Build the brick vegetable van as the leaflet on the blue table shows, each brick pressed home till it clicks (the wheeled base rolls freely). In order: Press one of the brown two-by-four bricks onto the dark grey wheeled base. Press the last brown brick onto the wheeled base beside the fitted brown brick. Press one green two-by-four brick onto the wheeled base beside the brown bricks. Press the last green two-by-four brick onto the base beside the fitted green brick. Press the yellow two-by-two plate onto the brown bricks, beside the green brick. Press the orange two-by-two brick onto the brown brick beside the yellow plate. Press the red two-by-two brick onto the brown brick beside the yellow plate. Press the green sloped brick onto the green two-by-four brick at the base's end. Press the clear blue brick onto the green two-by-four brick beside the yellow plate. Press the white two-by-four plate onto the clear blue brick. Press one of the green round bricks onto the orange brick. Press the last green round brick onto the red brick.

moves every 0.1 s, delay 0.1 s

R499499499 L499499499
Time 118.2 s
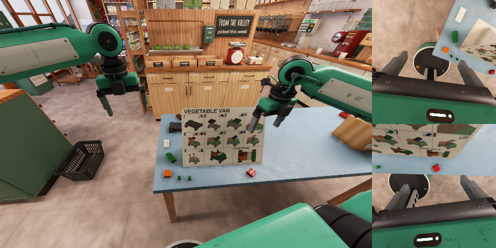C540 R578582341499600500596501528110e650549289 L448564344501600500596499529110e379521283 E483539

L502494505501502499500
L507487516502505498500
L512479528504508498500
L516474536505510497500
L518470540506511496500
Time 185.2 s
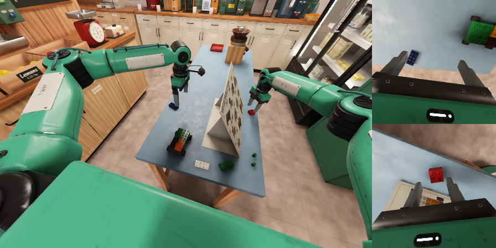C550 R606634392500600500523500403052e611558301 L494603379500600500465500406110e408549345 E517550

hold
hold
R504504495500501500500
R507509493
R506513494500501500500
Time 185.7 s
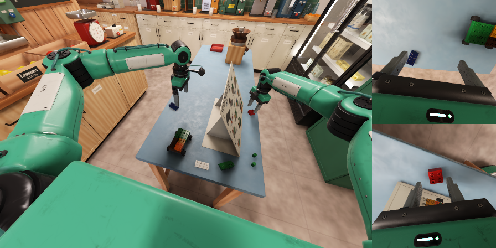C550 R607635391500600500522500402052e612558301 L494603379500600500465500406110e408549345 E517550

R502513497
R499511499
R499508499
R500504498
hold
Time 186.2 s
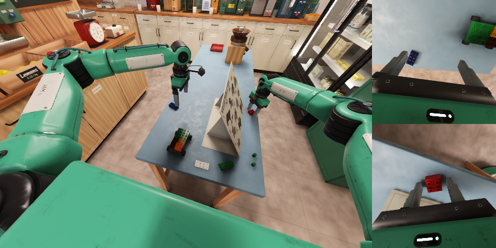C550 R608641391500600500521500402052e612562301 L494603379500600500465500406110e408549345 E517550

hold
R499498499500500500467
hold
R500499499
hold
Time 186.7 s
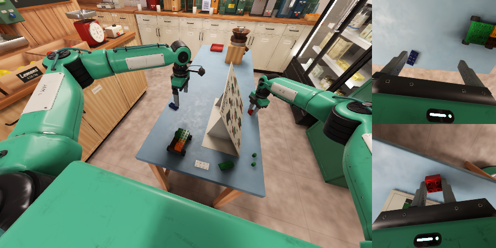C550 R608641391500600500521500402031e612562301 L494603379500600500465500406110e408549345 E517550

R500497498
R500487498
R500473498e500484501
R497457498500502500500
R494447497500504500500
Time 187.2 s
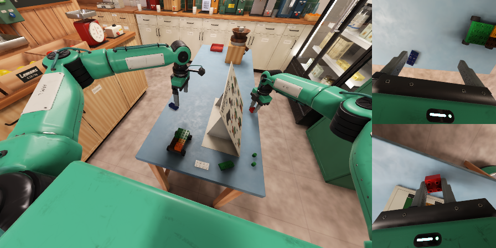C550 R608636391500600500521500402030e613558300 L494603379500600500465500406110e408548345 E517550

R490443495500505500500
R486445492500505500500
R480447490500504500500
R475450488499504500500
R471453485499505500500
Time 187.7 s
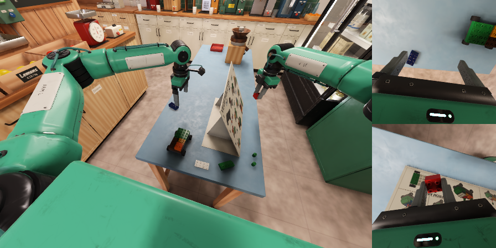C550 R600604388500600501513501401030e616541297 L494602379500600500465500406110e408548345 E517550

R468455483500505500500
R466458480500505500500
R464461478499504500500e494474495
R462465475499504500500
R461467473500505500500
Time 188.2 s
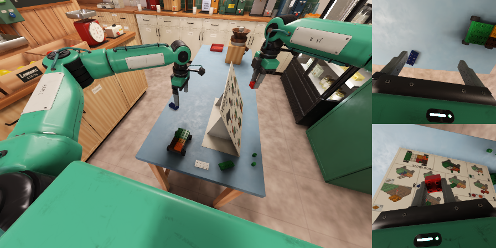C550 R581582379501600500504500400030e616526293 L494603379500600500465500406110e408549345 E517550

R460471471500505500500
R460474469500504501500
R459477467499504501500
R459481465499505500500e491481495
R457485464500505500500e489481496
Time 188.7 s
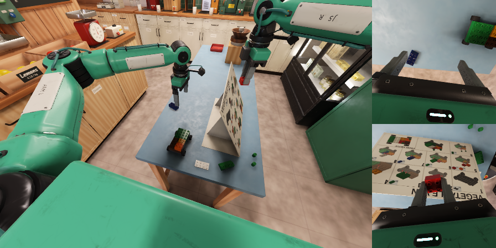C550 R559568363500600500495500400030e614514288 L494603379500600500465500406110e408549345 E517550

R457489464500505500500e489485498
R457495464500504501500e488488500
R456501464499504501500
R455507466499505501500
R455514468500505500500
